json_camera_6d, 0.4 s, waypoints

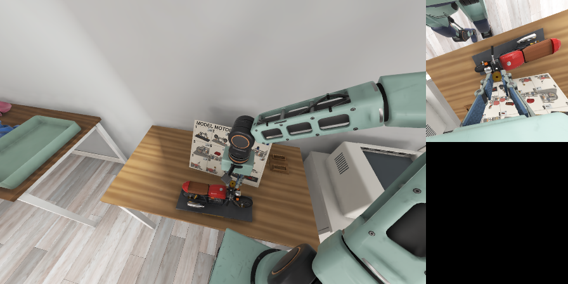R 79 159 594, 0 65 76, -97 -19 17, 24. Base. Camera 803, 0 -65 -76
{"arm": {"position": [0.079, 0.159, 0.594], "rotation": [-0.255, 0.732, -0.631, -0.967, -0.191, 0.170], "gripper": 0.024}, "base": [0.000, 0.000, 0.000]}

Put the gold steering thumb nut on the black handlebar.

{"arm": {"position": [0.076, 0.175, 0.603], "rotation": [-0.250, 0.729, -0.637, -0.968, -0.191, 0.162], "gripper": 0.012}, "base": [0.000, 0.000, 0.000]}
